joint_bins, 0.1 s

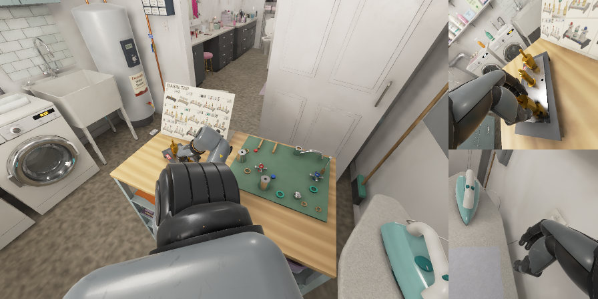R joints 12 46 -12 130 37 -86 30, 527 -238 1109, 0 0 -100, 98 18 0, 34, tips 17 21 123, 26 72 125, 6 72 125, -15 72 121. L joints -18 4 58 113 -20 -101 78, 49 643 968, 0 0 -100, 81 -59 0, 28, tips 17 -26 124, 26 -70 125, 6 -71 125, -13 -40 65. Torso joints 789. Base. Head 77 43. Camera 69 81 1550, 17 72 -68, 97 -23 0

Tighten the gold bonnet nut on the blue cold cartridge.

128 128 128 128 128 128 128 92 128 128 128 128 128 128 128 128 128 128 128 128 122 127 125 132 134 133 123 33 128 128 128 128 128 128 128 128 128 128 128 127 128 128 128 128 128 128
